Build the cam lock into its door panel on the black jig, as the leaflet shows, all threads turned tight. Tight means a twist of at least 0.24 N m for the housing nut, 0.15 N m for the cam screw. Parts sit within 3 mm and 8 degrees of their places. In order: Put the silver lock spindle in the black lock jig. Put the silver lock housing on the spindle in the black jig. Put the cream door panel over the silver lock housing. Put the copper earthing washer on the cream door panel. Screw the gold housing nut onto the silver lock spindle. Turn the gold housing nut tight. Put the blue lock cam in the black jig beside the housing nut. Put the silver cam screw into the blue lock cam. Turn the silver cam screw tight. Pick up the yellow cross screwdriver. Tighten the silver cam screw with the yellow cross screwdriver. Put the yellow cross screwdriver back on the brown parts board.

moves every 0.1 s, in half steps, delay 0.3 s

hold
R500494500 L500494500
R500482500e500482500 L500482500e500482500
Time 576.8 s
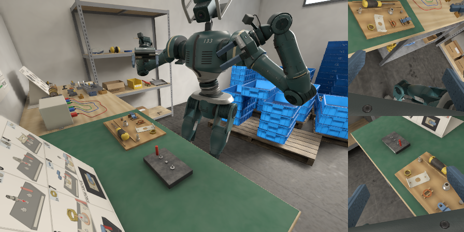C525 R460522459510551414401496486110e435541561 L543515416420554527509466594110e626549406

R500470500e501468502 L500470500e499470503
R500468500e503466503 L500468500e500468504
R500480500e501478502 L500480500e499480503
hold
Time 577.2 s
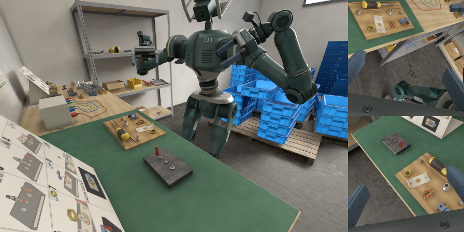C525 R460519459510551414401496486110e435539561 L543512416420554527509466594110e626547406

hold
hold
hold
hold
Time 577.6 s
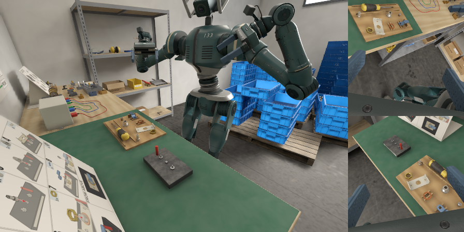C525 R460516459510551414401496486110e435535561 L543509416420554527509466594110e626543407

B501502500
B502505499
B504510497
B505514496
B507518496
B508521495
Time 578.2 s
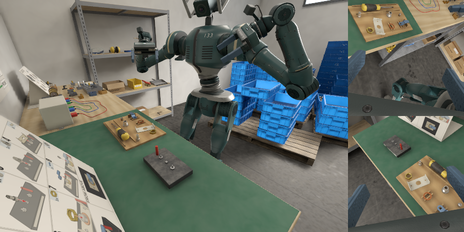C525 R460515458510551414401496486110e436535560 L543509415420554527509466594110e627543404

B509525494
B510528493
B512530492
B513532492
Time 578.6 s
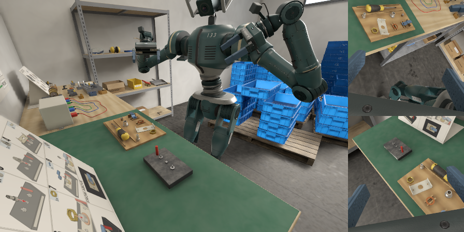C525 R463515453509551414401496487110e439535555 L545509408421554528510466594110e628543398

B514535492
B514537491
B515538490
B515539490
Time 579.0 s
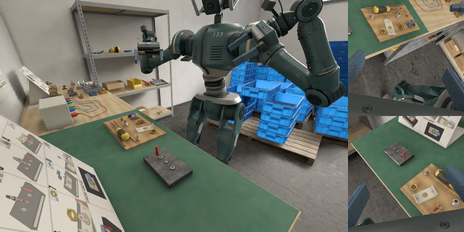C525 R467515442507551414401496490110e446535546 L549509396421554530512466593110e632543384

B515539490
B515539490
B515538491
B515538491
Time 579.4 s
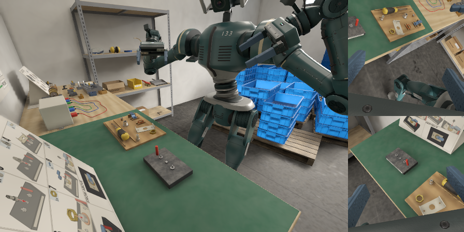C525 R473515429504551414400496492110e455535533 L553509381422554532515466593110e636543366

B515537491
B514535491
B513533492
B512531492
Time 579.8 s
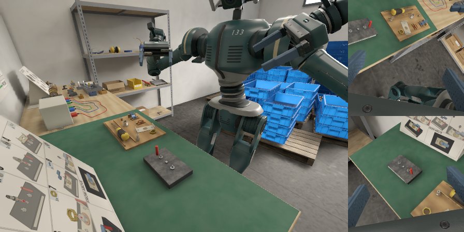C525 R479515415502551414400496495110e463535520 L557509365423554534517466592110e639543348

B511528493
B509525494
B508521495
B507518496
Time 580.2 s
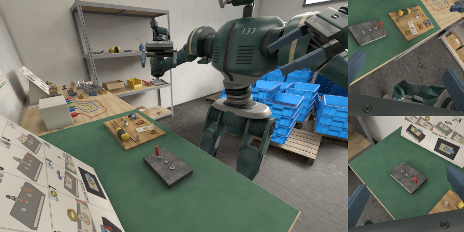C525 R483515402499551414400496498110e472535505 L561509349424554537520466592110e642543329

B505514496
B504510497
B502506498
hold
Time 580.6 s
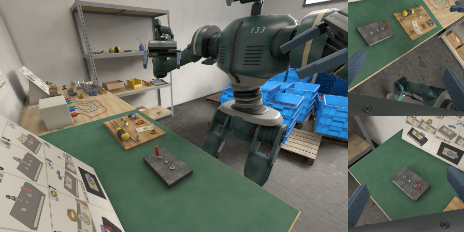C525 R486515395498551414400496499110e475535500 L562509342425554538521466592110e644543321

hold
hold
R498502501
R493510499504504498500e499492507
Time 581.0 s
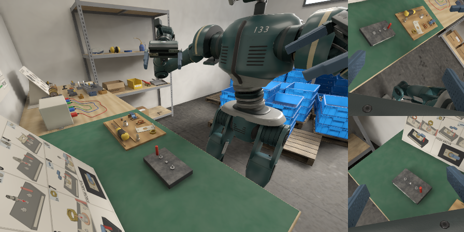C525 R487515393498551414400496500110e476535498 L563509339425554538522466591110e644543318

R485524500509508496500e497478514
R473538502513514495500e497466525
R462554507517520493500e499454535
R451568518520526492500e503444540
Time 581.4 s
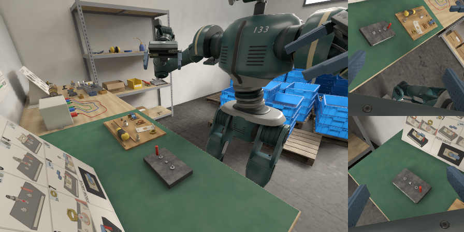C525 R486516393497552414400496501110e476534498 L563509339425554538522466591110e644543318

R441578531522530491500e509438544
R434582544523534493500e514438544
R430580557521536494500e518434544
R432574567519536494500e523436545
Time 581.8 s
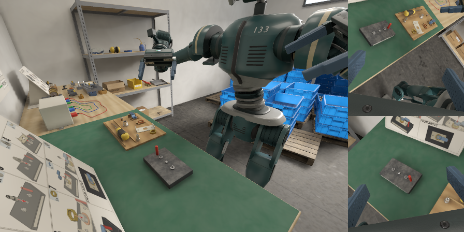C525 R477529395487564424402501518110e477521507 L563509339425554538522466591110e644543318

R441566572517534495500e524446538
R450554568514530497500
R464538554510522498500
R479524534506514498500
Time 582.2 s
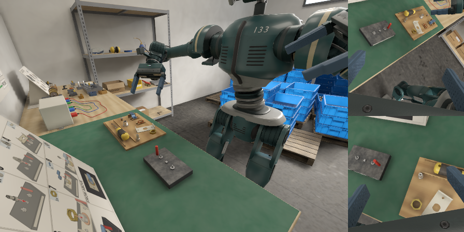C525 R464544406474574437408502540110e480511514 L563509339425554538522466591110e644543318

R491510515
R498502505
hold
hold
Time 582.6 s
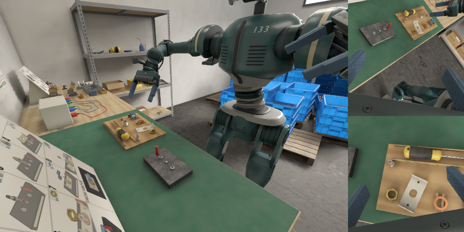C525 R455553418466579448417500555110e484504520 L563509339425554538522466591110e644543318

hold
hold
R503516490499496503460
R506536482497492503460
R511562469494486502460
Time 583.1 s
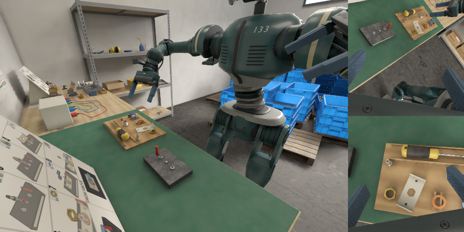C525 R455553418466579448417500555110e485504520 L563509339425554538522466591110e644543318

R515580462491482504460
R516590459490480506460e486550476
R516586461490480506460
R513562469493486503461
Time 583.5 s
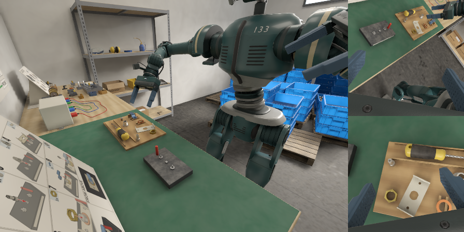C525 R456560414468577445414500550087e483508518 L563509339425554538522466591110e644543318

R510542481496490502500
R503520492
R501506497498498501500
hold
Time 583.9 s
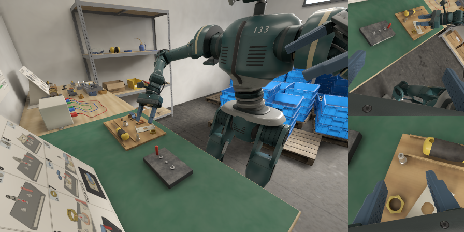C525 R459578406473572436408500538047e480520513 L563509339425554538522466591110e644543318

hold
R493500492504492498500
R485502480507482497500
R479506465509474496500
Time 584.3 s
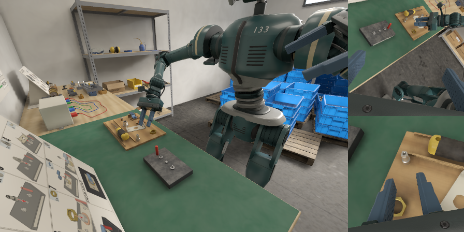C525 R460580405474571434407499536030e480520512 L563509339425554538522466591110e644543318

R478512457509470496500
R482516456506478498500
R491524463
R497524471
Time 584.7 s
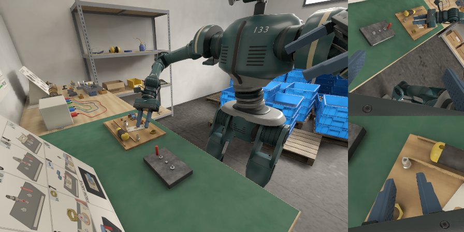C525 R456581400484574435403500523030e476523506 L563509339425554538522466591110e644543318

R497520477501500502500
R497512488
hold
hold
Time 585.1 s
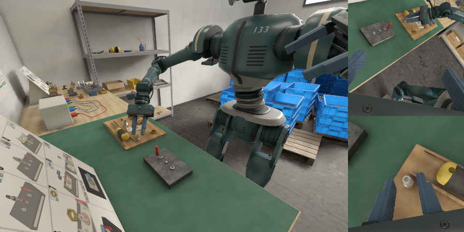C525 R454585393489576435401500517030e474529499 L563509339425554538522466591110e644543318

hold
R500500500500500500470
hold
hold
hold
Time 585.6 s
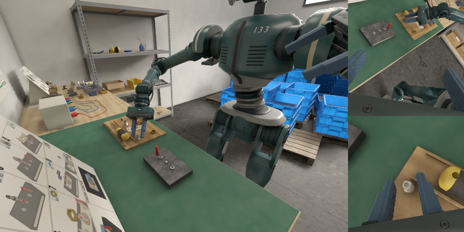C525 R454586392489576436401500517030e474529498 L563509339425554538522466591110e644543318

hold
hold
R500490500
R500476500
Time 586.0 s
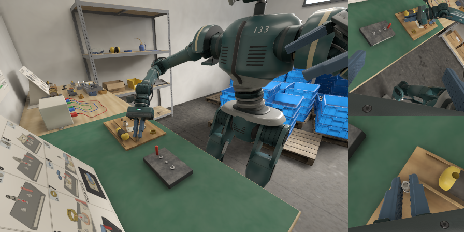C525 R454586392489576436401500517011e474529498 L563509339425554538522466591110e644543318

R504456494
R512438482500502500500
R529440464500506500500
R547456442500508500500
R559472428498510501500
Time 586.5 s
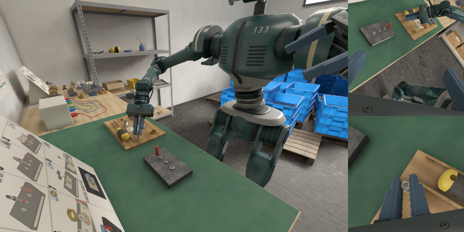C525 R454581391489576436401500517011e474528499 L563509339425554538522466591110e644543318

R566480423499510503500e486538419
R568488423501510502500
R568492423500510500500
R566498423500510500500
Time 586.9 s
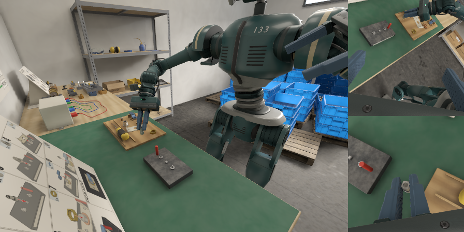C525 R465571378485576436403500523011e470534485 L563509339425554538522466591110e644543318

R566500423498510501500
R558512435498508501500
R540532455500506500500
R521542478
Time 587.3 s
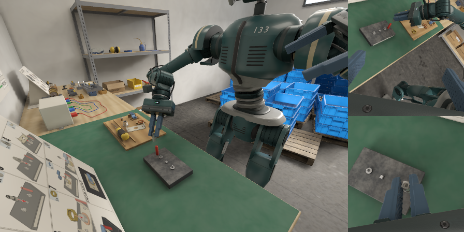C525 R479570362481576438404500529011e472543464 L563509339425554538522466591110e644543318

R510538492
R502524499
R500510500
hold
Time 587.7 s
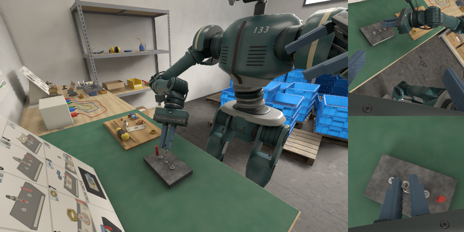C525 R487577353478576439406500533011e476548457 L563509339425554538522466591110e644543318

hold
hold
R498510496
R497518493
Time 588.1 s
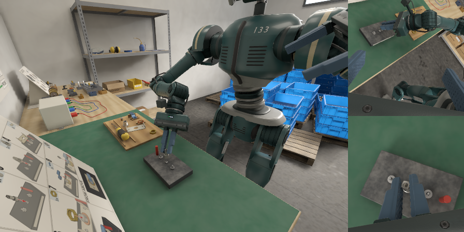C525 R487579353478576439406500533011e476548457 L563509339425554538522466591110e644543318

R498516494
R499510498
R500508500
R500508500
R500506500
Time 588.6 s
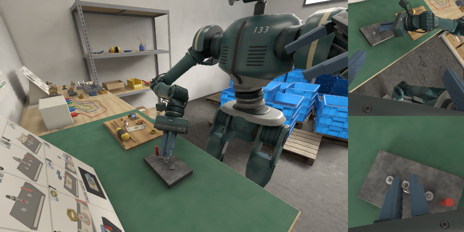C525 R486582352478576439406500533011e477549456 L563509339425554538522466591110e644543318

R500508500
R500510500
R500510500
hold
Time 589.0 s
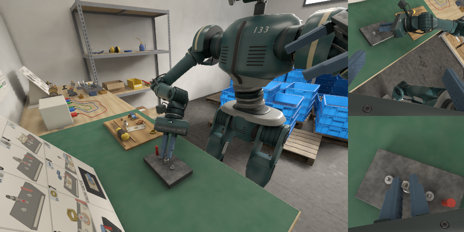C525 R486584352479576439405500533011e477550457 L563509339425554538522466591110e644543318

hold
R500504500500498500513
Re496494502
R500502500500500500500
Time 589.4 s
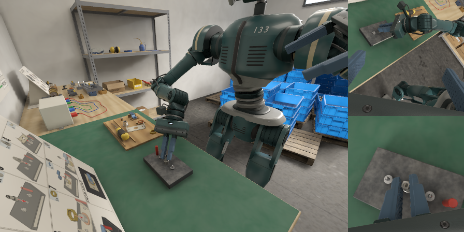C525 R486585352478576439406500533011e478550457 L563509339425554538522466591110e644543318

hold
R500490500
R500476500
R492462512500500500516
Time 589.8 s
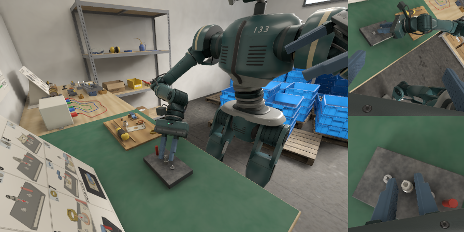C525 R486585352479576438405500532024e477550457 L563509339425554538522466591110e644543318

R481452532500498500500
R466460555498496501500
R454478573498494501500
R450494583497494499500
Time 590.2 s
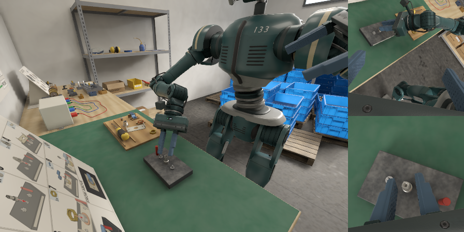C525 R485579354479576438405500532031e476548457 L563509339425554538522466591110e644543318

R447498587496494500500
R447498587496494502500e499446608
R447498587498494501500
R447498587497494499500
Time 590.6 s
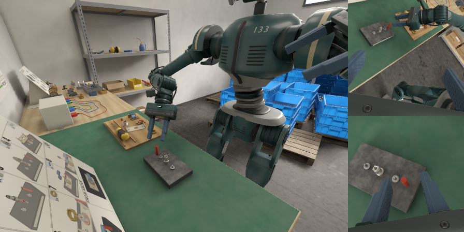C525 R476575370481574436404500528040e472541474 L563509339425554538522466591110e644543318

R448500588497494499500
R448502588497494499500
R448506588498492501500
R449508586497492499500
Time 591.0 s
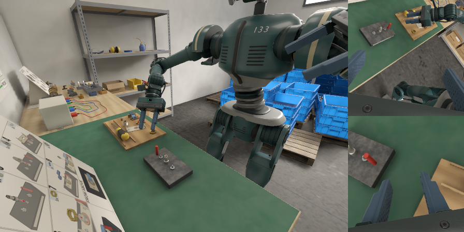C525 R465574388483573433403500524040e473529497 L563509339425554538522466591110e644543318

R449510586497492499500
R451512587497494499500
R451514587496494500500
R452514584496492500500
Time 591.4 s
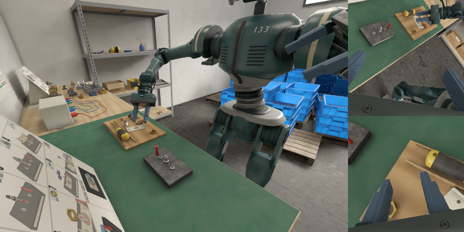C525 R452575409487571431402500519040e481513515 L563509339425554538522466591110e644543318

R451514585496492500500
R453514580496492500500
R455512575496494500500
R463508558496494500500
